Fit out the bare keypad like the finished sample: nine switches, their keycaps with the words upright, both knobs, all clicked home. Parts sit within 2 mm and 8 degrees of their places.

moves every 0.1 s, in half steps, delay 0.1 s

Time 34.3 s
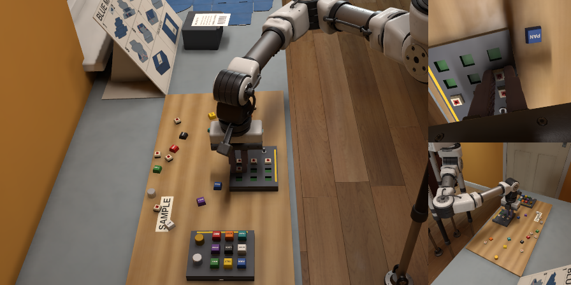C542 R496713458500600500400500507013e545654534

hold
hold
R500498500
R500486500
R495474502500496500497
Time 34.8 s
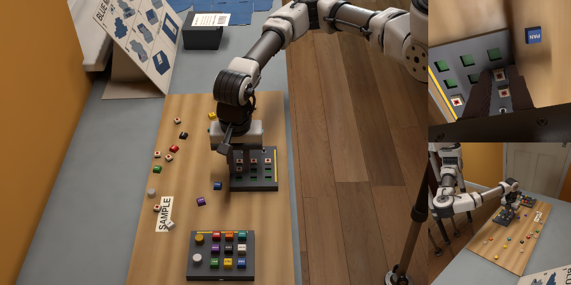C542 R496713458500600500400500507022e545654534

R464472516500482500500
R428478530500464500500e484486492
R395488543500450500500e471488482
R381496550500442500500e465488476
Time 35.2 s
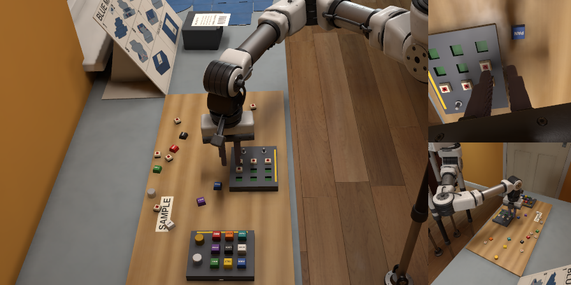C542 R489708461500600500400500495019e543651533

R373504552500440500500e456488468
R376512551500440500500e452496462
R393520544499448502500
R417524534501458503500
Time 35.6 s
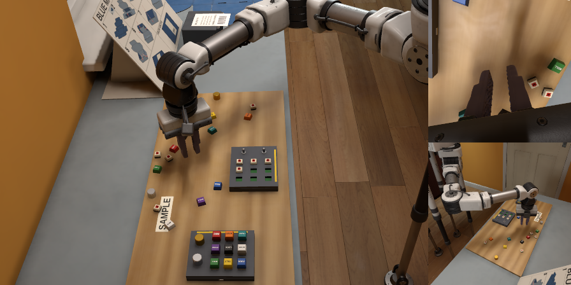C542 R464708470501600500410501456019e535649527

R452522521501474503500
R480514510501488503500
R496508503
R500502500
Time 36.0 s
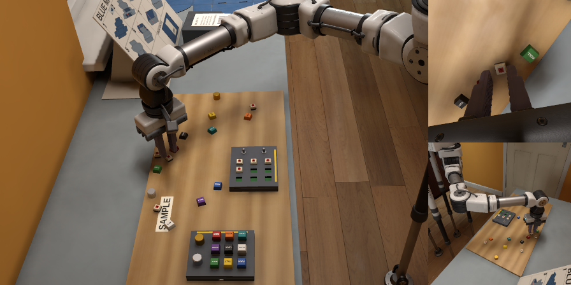C542 R453712475500600500421500439019e530650523

R500502500500500500500
R500500500
hold
R501500498
R499502497
R500510496
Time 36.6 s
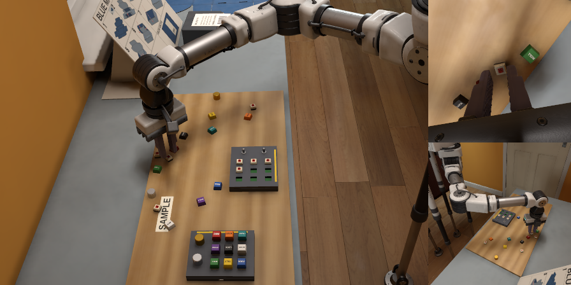C542 R453712475500600500421500438019e531650523

R499518497
R500520500
R500514500
R500508500
